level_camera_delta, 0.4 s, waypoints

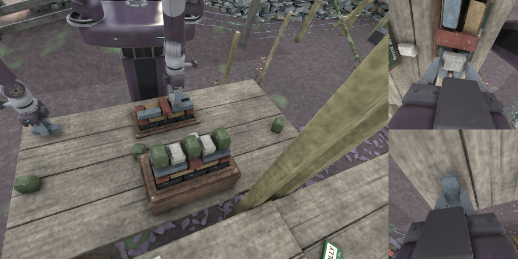R -557 676 483, 0 100 0, 19 0 -98, 33. L -36 578 626, 0 100 0, -37 0 93, 63. Base. Camera 1513, 7 79 61, 100 -8 0

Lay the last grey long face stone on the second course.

R629455540500494500490 L527477459500457500500 B500500500
